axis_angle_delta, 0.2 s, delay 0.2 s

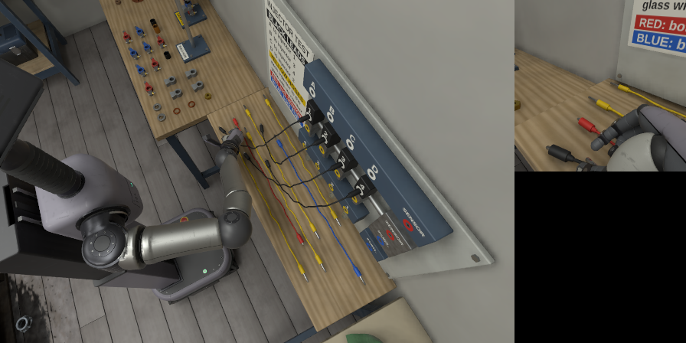R 452 158 850, -23 66 -72, 95 30 -4, 9, tips 12 24 104, 13 55 105, 6 36 62, -8 34 55. Base. Camera 375 -426 1819, 10 38 -92, 89 -45 -8

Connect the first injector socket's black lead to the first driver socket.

position: -0.1 4.5 -3.6; rotation: 0.24 -0.37 -0.90 1.1; gripper: 0.8; thumb: 0.0 0.0 0.0; index: 0.0 0.0 0.0; middle: 0.0 0.0 0.0; ring: 0.0 0.0 0.0
